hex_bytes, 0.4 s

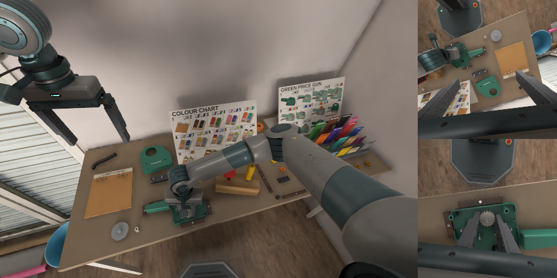R -86 748 240, 1 100 -8, -100 1 0, 34. L -289 343 298, 0 100 0, -100 0 -6, 128. Base. Camera 769, 0 76 65, 100 0 0

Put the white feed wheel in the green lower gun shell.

8098028078027EA7FE9DE800800800800800800000800800800
